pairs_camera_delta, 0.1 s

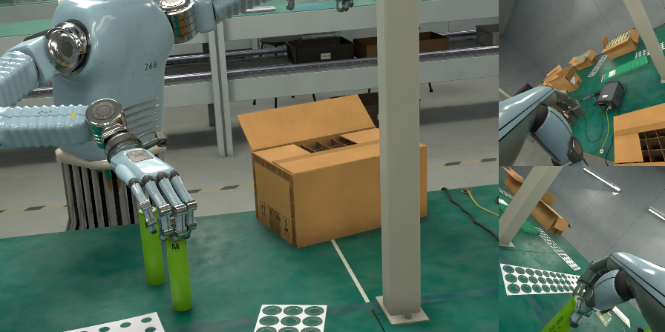R -122 103 1313, 18 98 11, 50 1 -87, 26, tips 16 69 127, 25 112 127, 6 113 128, -11 107 123, -28 109 106. L 142 -347 1725, 7 95 31, -79 -14 60, 108, tips 16 -23 126, 25 -155 127, 6 -155 127, -11 -156 122, -28 -156 103. Camera 631, -7 -95 -30

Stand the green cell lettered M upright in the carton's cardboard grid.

R: position x=+5 y=-34 z=-3 rotation rx=-0.1 ry=-1.4 rz=-0.4 grip=-15 thumb thumb_x=+1 thumb_y=+11 thumb_z=-2 index index_x=-1 index_y=-7 index_z=-1 middle middle_x=+0 middle_y=-6 middle_z=-1 ring ring_x=+0 ring_y=+0 ring_z=+0 little little_x=+0 little_y=+0 little_z=+0 | L: position x=+0 y=+0 z=+0
